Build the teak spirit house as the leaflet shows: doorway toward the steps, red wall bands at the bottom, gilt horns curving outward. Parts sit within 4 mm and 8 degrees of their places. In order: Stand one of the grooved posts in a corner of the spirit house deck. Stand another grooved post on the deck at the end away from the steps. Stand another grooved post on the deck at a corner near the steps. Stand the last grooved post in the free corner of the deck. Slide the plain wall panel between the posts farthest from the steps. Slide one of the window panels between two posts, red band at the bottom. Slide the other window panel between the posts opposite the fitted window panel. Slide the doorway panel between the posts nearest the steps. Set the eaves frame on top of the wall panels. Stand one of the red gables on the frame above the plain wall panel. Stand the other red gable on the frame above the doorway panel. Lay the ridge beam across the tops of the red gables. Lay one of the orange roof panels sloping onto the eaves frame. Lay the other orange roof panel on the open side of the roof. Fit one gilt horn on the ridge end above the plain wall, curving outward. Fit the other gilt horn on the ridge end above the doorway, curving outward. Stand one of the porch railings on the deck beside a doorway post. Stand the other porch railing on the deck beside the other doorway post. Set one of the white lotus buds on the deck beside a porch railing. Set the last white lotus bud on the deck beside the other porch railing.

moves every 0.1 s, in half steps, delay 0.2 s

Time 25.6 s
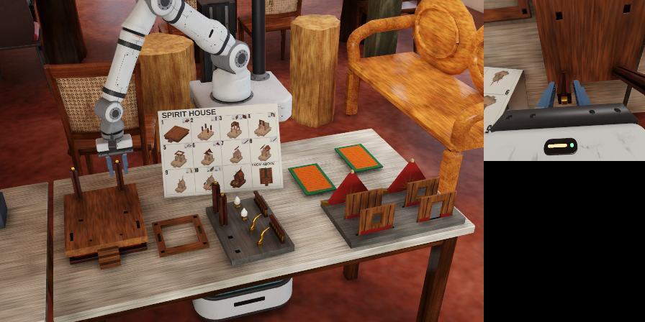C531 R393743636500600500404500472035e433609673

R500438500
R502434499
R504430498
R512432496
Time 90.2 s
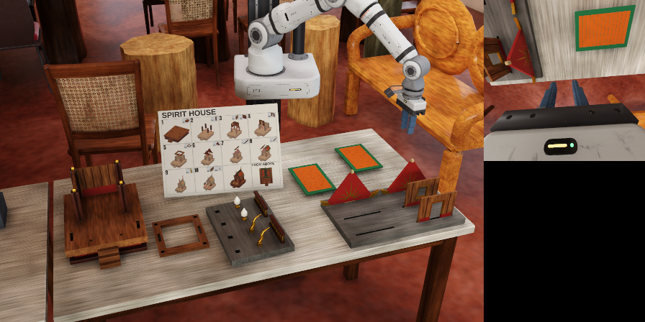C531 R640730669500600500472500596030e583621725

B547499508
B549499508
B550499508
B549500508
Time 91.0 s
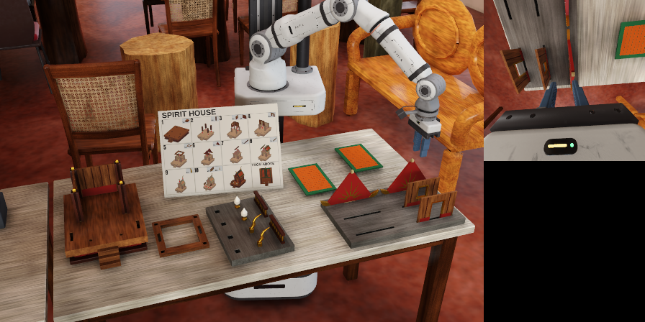C531 R640730629500600500472500596030e584621686

B526501508
B519501508
B512501508
hold
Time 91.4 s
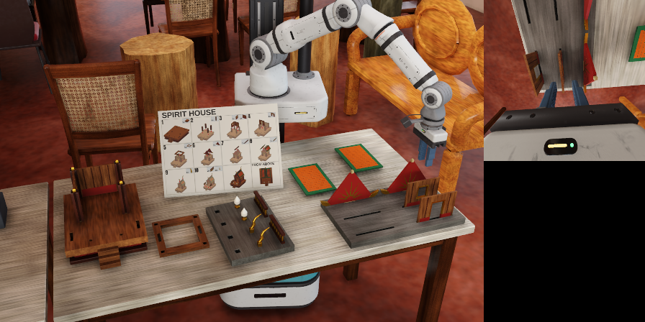C531 R640730619500600500472500596030e584621675

hold
hold
hold
R500516500 B500500500
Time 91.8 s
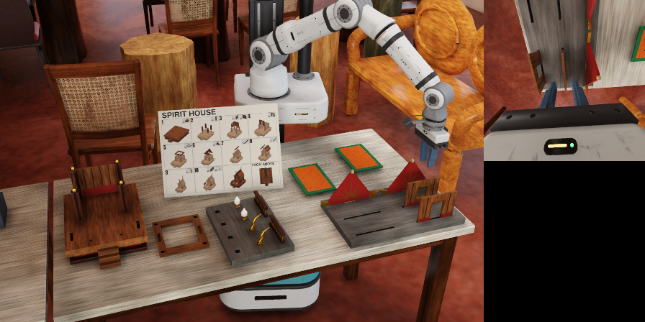C531 R641730619500600500472500596030e584621674

R501530502
R502542504
R503546501
R501546502
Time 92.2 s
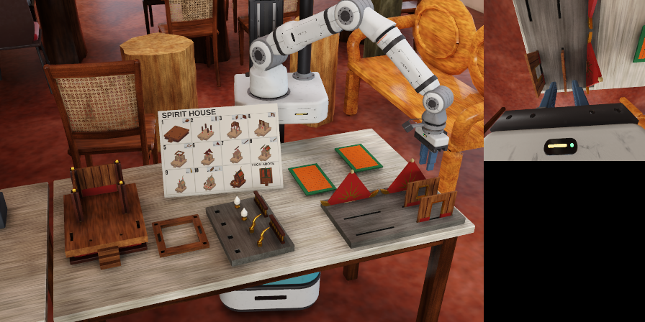C531 R641735619500600500472500596030e586624673

R501548502498500501500
R501550502
R501552502
R502548499
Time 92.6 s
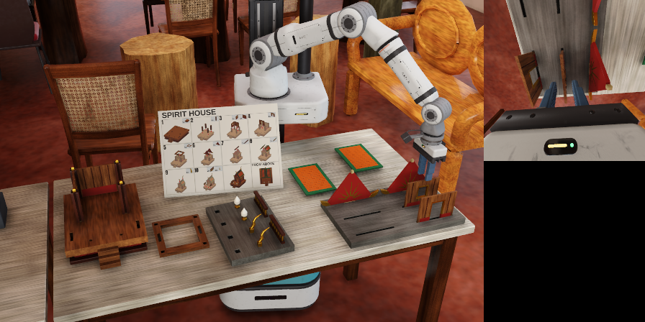C531 R642745620499600500472500596030e588630671

R500540500
R500524500
hold
hold
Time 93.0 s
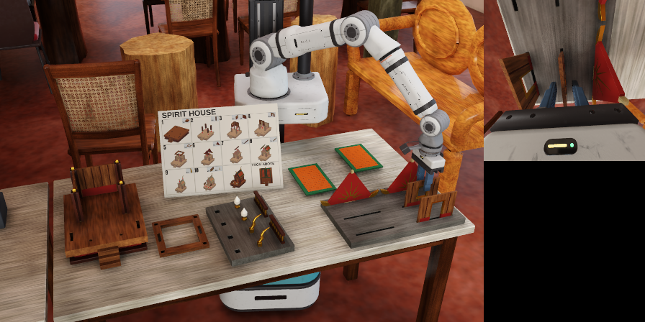C531 R642754620499600500472500596030e590635670

R498498501500500500470
hold
hold
hold
hold
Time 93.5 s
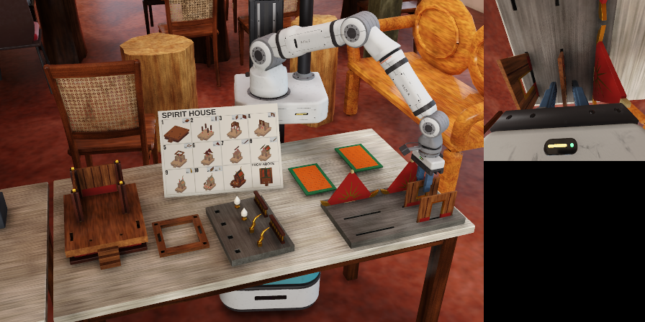C531 R642754620499600500472500596023e590635670

hold
hold
hold
hold
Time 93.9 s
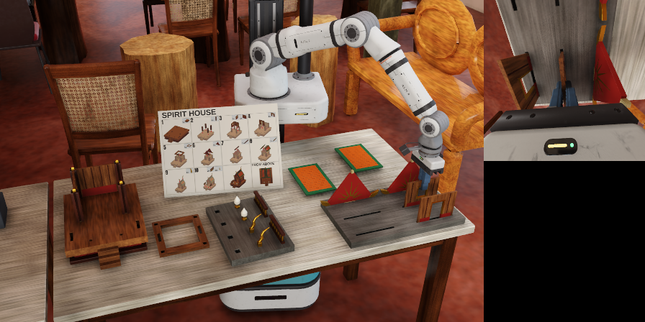C531 R642754620499600500472500596005e590635670

hold
R501480502
R498454501
R492424502500494500500
R482406501500488500500
R477394499500482500500
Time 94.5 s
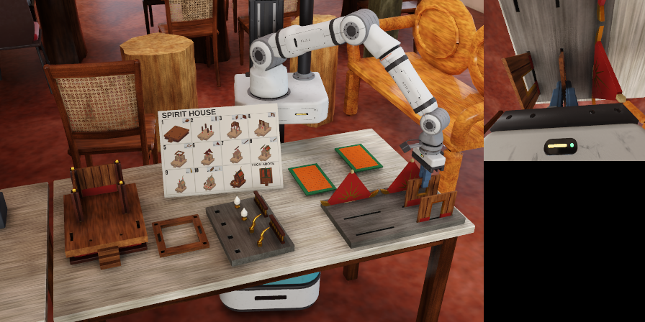C531 R642748620499600500471500596005e588629671

R470392500501480502500
R453400501501480502500
R432414500501478502500
R409438499500478500500
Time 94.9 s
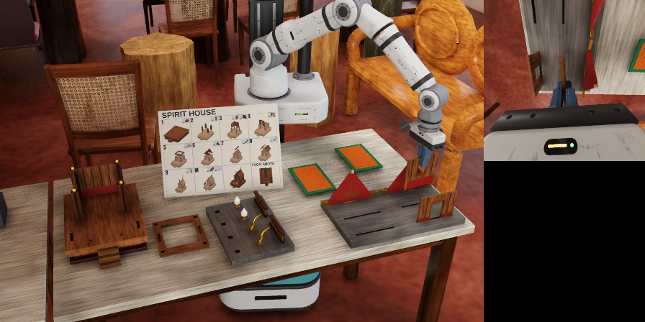C531 R636726620499600499459500591005e580614676

R395460500500478500500
R388480499501480502500
R386490500501480502500
R385496501501480502500
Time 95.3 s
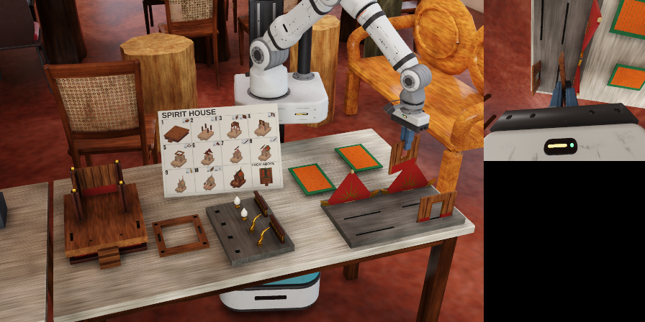C531 R614714620500600499444500583005e566601680

R385494501500482500500
R385494501500482500500
R384494499501482502500
R384494499501482502500
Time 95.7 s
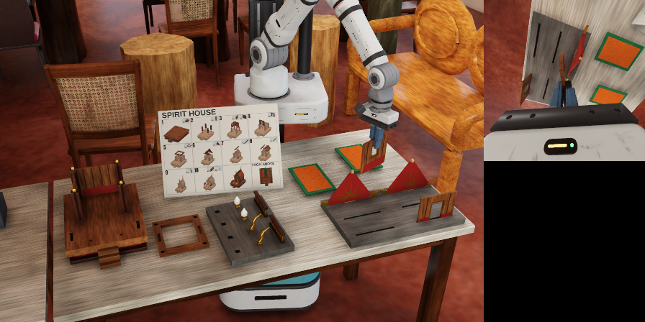C531 R593713620500600500434500575005e553594681

R386494500501480502500
R386494500500480500500
R385494501498482501500
R384494499498482501500
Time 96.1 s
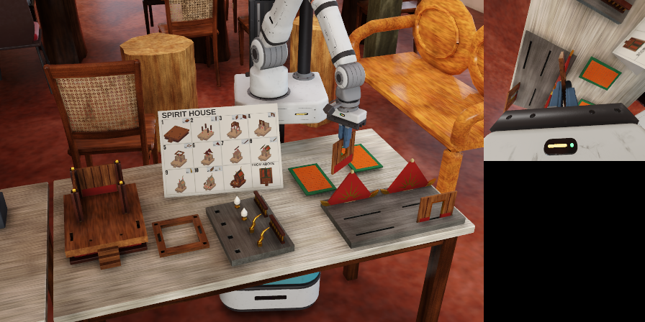C531 R569712620500600500424500565005e542589683

R384494499501482502500
R385494498501482502500
R385494498501480502500
R385494501499480503500
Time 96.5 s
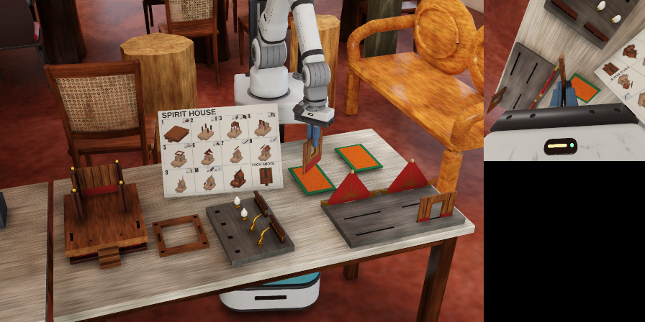C531 R544711620500600500416500554005e531586685

R385494501499482503500
R385494498501482502500
R385494498500482500500
R385494498500480500500
